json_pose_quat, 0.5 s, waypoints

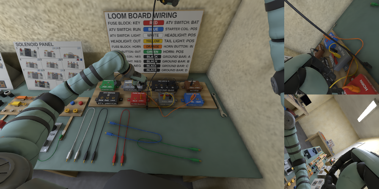R 415 60 498, -1 47 -88, -39 81 44, 0, tips 16 30 90, 16 47 91, 5 38 52. L 527 138 123, 10 3 -99, -34 94 -1, 12, tips 13 -22 104, 13 -56 106, 6 -37 62. Base. Head 14 43. Camera 120 21 546, 64 18 -74, 24 -97 -2
{"right": {"position": [0.415, 0.060, 0.498], "rotation": [0.046, -0.193, 0.950, 0.241], "gripper": 0.000, "thumb": [0.016, 0.030, 0.090], "index": [0.016, 0.047, 0.091], "middle": [0.005, 0.038, 0.052]}, "left": {"position": [0.527, 0.138, 0.123], "rotation": [0.054, -0.172, 0.984, 0.007], "gripper": 0.012, "thumb": [0.013, -0.022, 0.104], "index": [0.013, -0.056, 0.106], "middle": [0.006, -0.037, 0.062]}, "base": [0.000, 0.000, 0.000], "head": [0.243, 0.751]}

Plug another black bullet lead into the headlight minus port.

{"right": {"position": [0.430, 0.029, 0.306], "rotation": [0.202, -0.298, 0.910, 0.205], "thumb": [0.017, 0.047, 0.079], "index": [0.019, 0.030, 0.080]}, "left": {"position": [0.509, 0.108, 0.162], "rotation": [-0.086, -0.229, 0.967, -0.076], "thumb": [0.012, -0.022, 0.104]}}
